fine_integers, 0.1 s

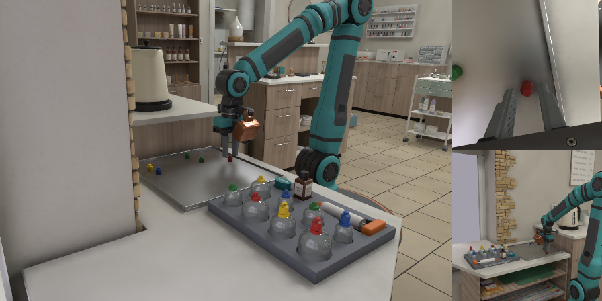R 462 50 756, 0 0 -100, -97 -22 0, 28. Camera 903 1016 1096, -38 -87 -30, -92 40 2
46211,4993,75583,-24549,19556,-19,2776

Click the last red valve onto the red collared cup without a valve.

46186,4980,75384,-24539,19551,-47,2776
